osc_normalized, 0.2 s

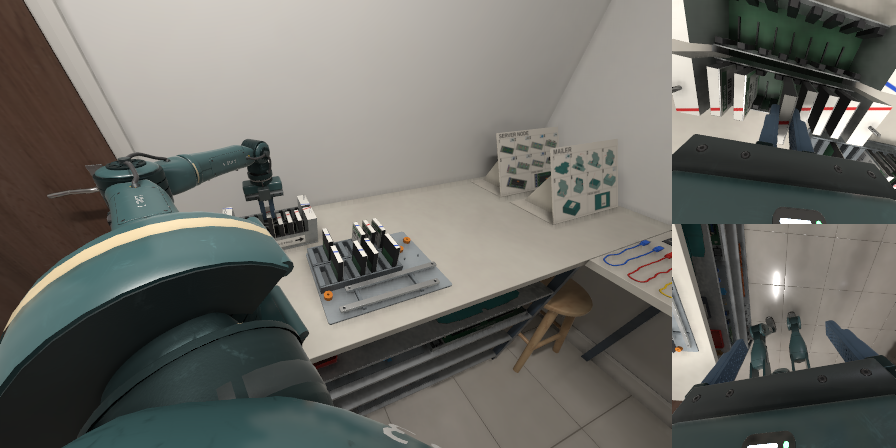R 398 -123 313, 0 0 -100, 0 -100 0, 110. L 264 699 129, 0 0 -100, 96 -27 0, 14. Base. Head 54 36. Camera 81 71 539, 48 65 -59, 81 -59 0

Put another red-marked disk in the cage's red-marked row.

[0.000, 0.000, 0.000, 0.000, 0.000, 0.000, -1.00, 0.000, 0.001, -0.138, 0.000, 0.000, 0.000, 0.99, 0.000, 0.000, 0.000, 0.000, 0.000]
